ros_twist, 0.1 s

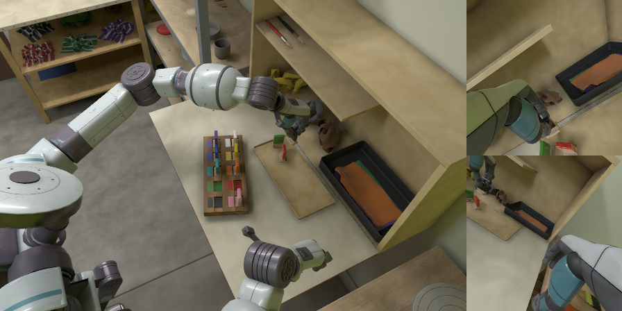R 714 -361 149, 0 0 -100, 100 0 0, 74, tips 21 10 153, 30 105 154, 5 106 155. L 963 67 135, 6 0 -100, -100 -3 -6, 7, tips 21 -44 153, 29 -71 154, 6 -72 154. Base. Camera 418 -595 1088, 26 55 -80, 90 -43 0

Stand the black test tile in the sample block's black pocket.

right_twist: {linear: {x: 0.000, y: 0.000, z: 0.000}, angular: {x: 0.00, y: 0.00, z: 0.00}}
right_gripper: {position: 0.074}
right_thumb: {thumb_x: 0.000, thumb_y: 0.000, thumb_z: 0.000}
right_index: {index_x: 0.000, index_y: 0.000, index_z: 0.000}
right_middle: {middle_x: 0.000, middle_y: 0.000, middle_z: 0.000}
left_twist: {linear: {x: -0.122, y: -0.032, z: 0.008}, angular: {x: 0.00, y: -0.01, z: -0.26}}
left_gripper: {position: 0.000}
left_thumb: {thumb_x: 0.000, thumb_y: 0.000, thumb_z: 0.000}
left_index: {index_x: 0.000, index_y: 0.000, index_z: 0.000}
left_middle: {middle_x: 0.000, middle_y: 0.000, middle_z: 0.000}
cmd_vel: {linear: {x: 0.000, y: 0.000}, angular: {z: 0.00}}
